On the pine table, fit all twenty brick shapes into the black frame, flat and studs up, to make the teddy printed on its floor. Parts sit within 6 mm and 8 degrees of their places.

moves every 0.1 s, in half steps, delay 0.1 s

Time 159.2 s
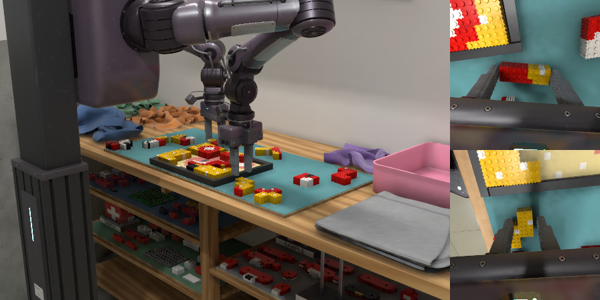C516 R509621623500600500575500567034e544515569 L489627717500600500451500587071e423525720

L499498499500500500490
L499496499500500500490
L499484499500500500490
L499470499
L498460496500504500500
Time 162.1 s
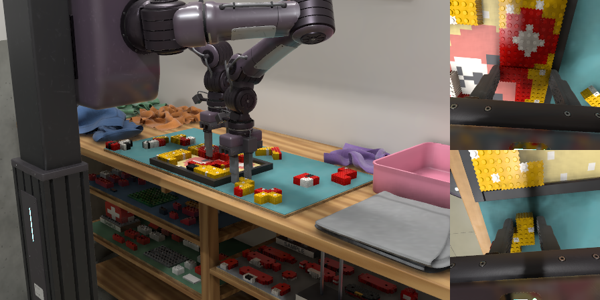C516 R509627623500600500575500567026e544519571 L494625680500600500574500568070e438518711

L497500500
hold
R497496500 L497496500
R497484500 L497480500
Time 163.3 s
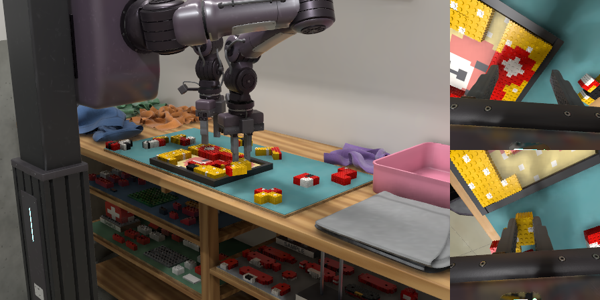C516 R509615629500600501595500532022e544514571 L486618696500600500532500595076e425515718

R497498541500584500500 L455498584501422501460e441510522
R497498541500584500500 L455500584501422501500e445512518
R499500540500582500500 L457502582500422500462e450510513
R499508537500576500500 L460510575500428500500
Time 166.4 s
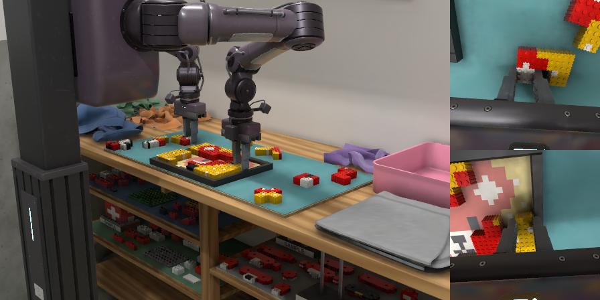C516 R509625646500600500567500426022e542525587 L469628730500600500430500572022e403524725

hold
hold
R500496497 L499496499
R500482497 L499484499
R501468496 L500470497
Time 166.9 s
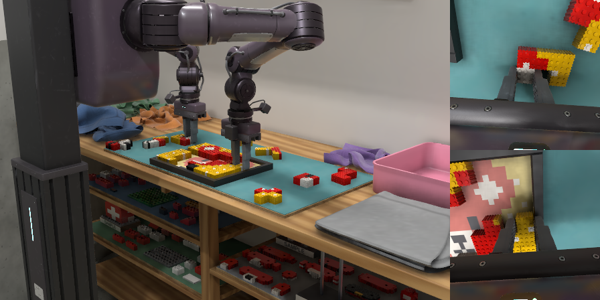C516 R509624646500600500567500426028e542524587 L469627730500600500430500572022e403524725

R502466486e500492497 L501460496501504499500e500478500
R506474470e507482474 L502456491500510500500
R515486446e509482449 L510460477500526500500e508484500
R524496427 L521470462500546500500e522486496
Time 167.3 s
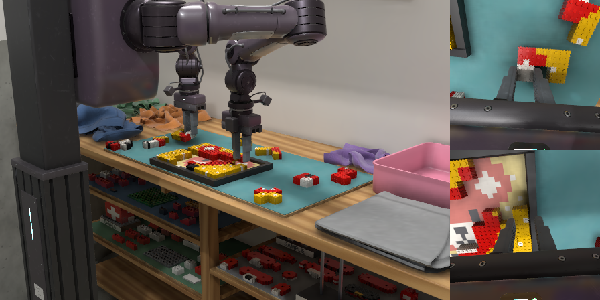C516 R510618643500600500567500426028e543521583 L469620729500600500433500574024e402520725

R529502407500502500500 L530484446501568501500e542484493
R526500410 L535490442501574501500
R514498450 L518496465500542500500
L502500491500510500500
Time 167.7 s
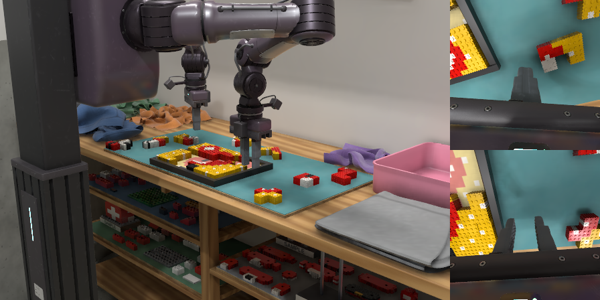C516 R516618625500600501567500425028e544520563 L476616719500600500474500596000e408516724

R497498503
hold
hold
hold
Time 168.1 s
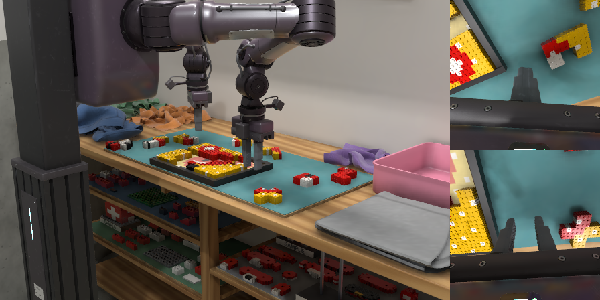C516 R516618623500600500567500425028e544520561 L476616718500600500478500598000e409516724

R515508446500500500540 L481514529500470500540
R531518395500500500540 L463530564500438500540
R535516377500502500540 L455524573500428500540
R534510387500502500540 L460510567501434499540
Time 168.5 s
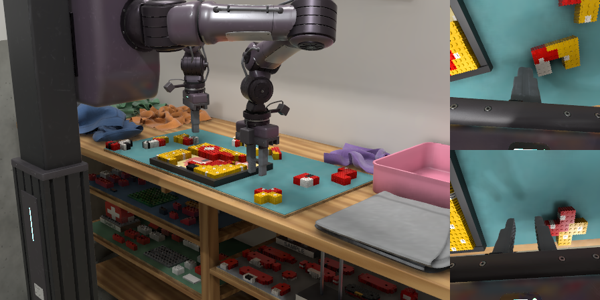C516 R521620609500600500566500425040e539521540 L471620727499600500450500586000e403520725

R520506431500500500535 L475504542501460499540
R505502477 L489502515500486500540
L499502504500498500540
L500500500500502500540
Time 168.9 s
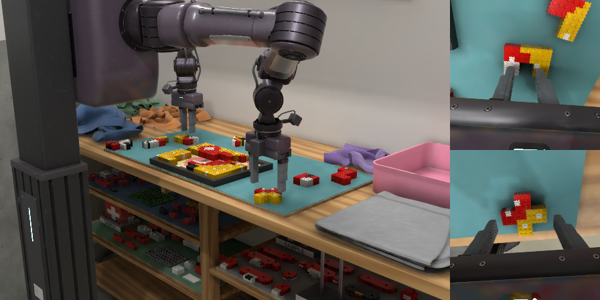C516 R525621596500600500566500425083e534522529 L467621735500600500430500571045e400522725

L499498499500502500530
hold
hold
hold
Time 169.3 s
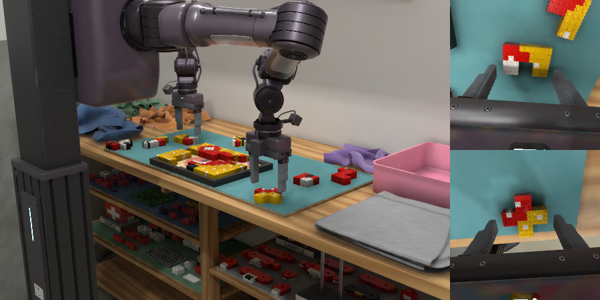C516 R525621596500600500566500425083e534522529 L467621735500600500430500572082e400521725

hold
hold
hold
hold
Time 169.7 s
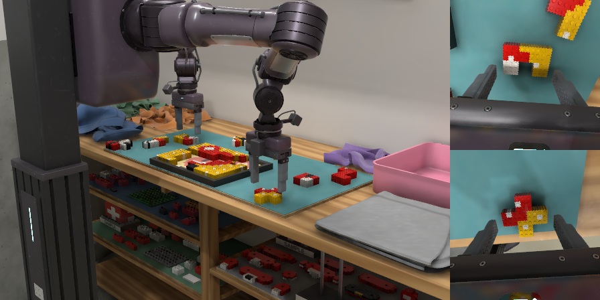C516 R525621596500600500566500425083e534522529 L467621735500600500430500572082e400521725

hold
L497500500
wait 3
L497504500
L497512500e511498500
L499518499e513502498
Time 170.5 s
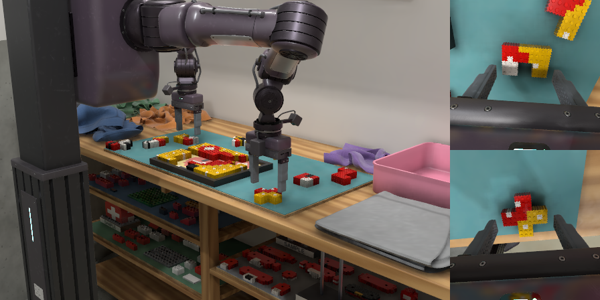C516 R525621596500600500566500425083e534522529 L466623735500600500430500572082e400521725

L499516499
L499514499
L499510499
L499506499
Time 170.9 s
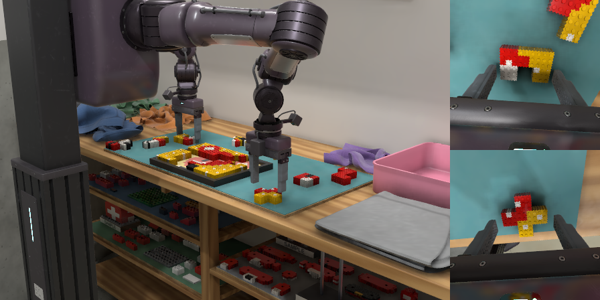C516 R525621596500600500566500425083e534522530 L467626735500600500430500572082e401523725

L499502499500500500460
L497500500500500500460
L497498500500500500460
hold
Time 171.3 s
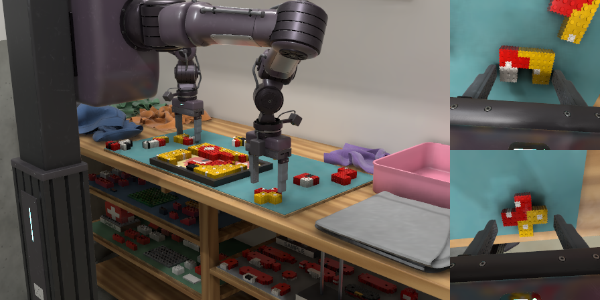C516 R525621596500600500566500425083e534522530 L467627735500600500430500572080e401523725

L499498499500500500460
L499498499500500500490
L499496499500500500490
L499484499501500499490
L499470499
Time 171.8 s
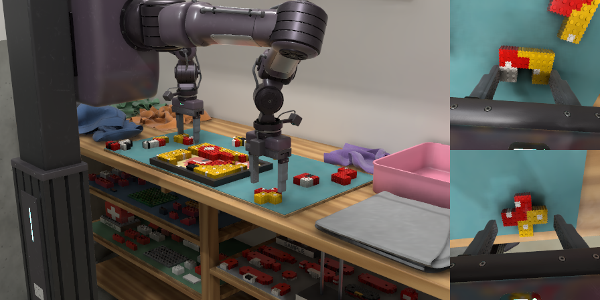C516 R525621596500600500566500425083e534522530 L467626735500600500430500572070e402523725

L498460496500502500500
L502458491499508501500
L513464477500526500500
L522472458500546500500
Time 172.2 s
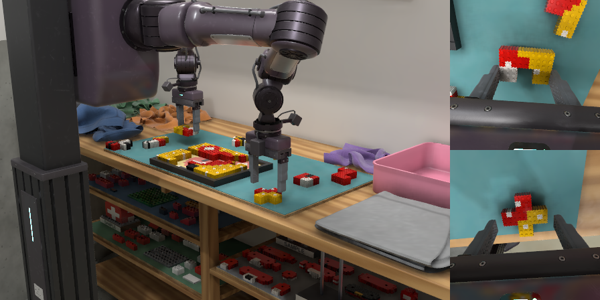C516 R525621596500600500566500425083e534522530 L468617733500600500438500578070e400519725

L536482441500568500500e541478494
L544492426500586500500
L546496420500592500500
L545498422500592500500
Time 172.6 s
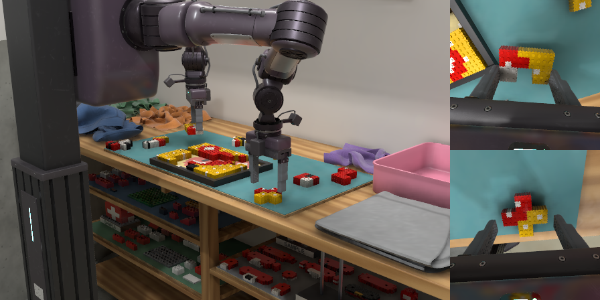C516 R525621596500600500566500425083e534522530 L477615717500600500494500600070e410515724

L547498423500592500500e566484479
L545500422500592500500
L545498422500592500500
L545498422499592499500
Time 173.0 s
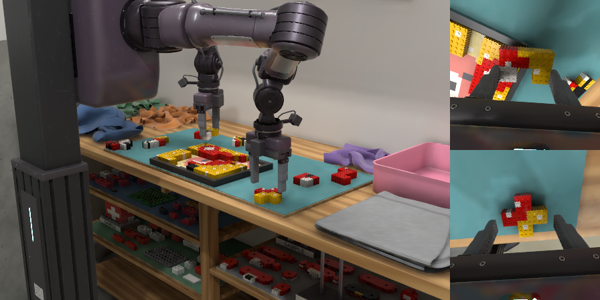C516 R525621596500600500566500425083e534522529 L488615700500600500562500579070e425512718

L547498423499592499500e571484459
L545500422500594500500
L545498422500594500500
L545498422499592499500
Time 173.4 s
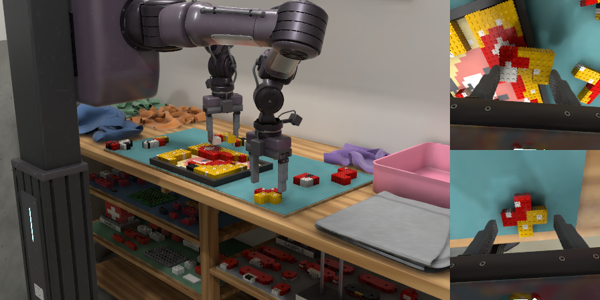C516 R525621596500600500566500425083e534522530 L499615682499600500598501518070e440509708

L547498423500592497500e564486437
L544500423501592499500e561486431
L541506429500584500500e554496433
L536514438499574499500e547500434
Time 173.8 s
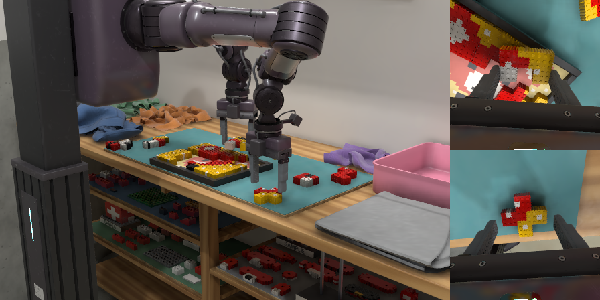C516 R525621596500600500566500425083e534522530 L509615667500600500591500457070e450506698

L526514454499556499500e533502449
L516508471500538500500e521512468
L507502487500520500500e510516490
L500500497e504508496
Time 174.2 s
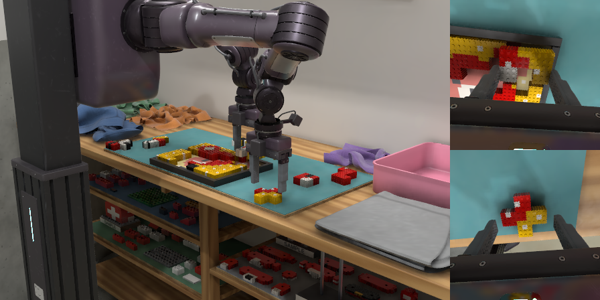C516 R525621596500600500566500425083e534522530 L514618658499600500568501426070e457507687

hold
hold
hold
hold
hold
